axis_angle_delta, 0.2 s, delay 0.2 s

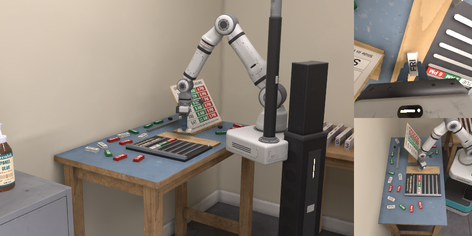R 441 239 71, 1 1 -100, -74 67 0, 23. Base. Camera -1411 1519 669, 81 -54 -24, -55 -83 0

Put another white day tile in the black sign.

position: -7.0 -1.9 -0.5; rotation: -0.01 0.00 1.00 43.4; gripper: 0.0
base: 0.0 0.0 0.0
